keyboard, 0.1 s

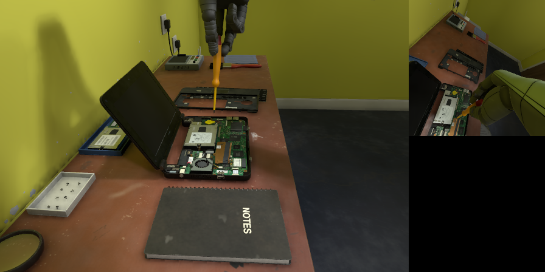R 22 135 629, -8 96 -27, 45 28 85, 6, tips 20 43 148, 31 67 150, 8 69 150, -14 52 68. Camera 359, -2 49 87, 100 4 0

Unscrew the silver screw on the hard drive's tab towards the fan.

> a9 f2 s10 i4 e1 l1 x6
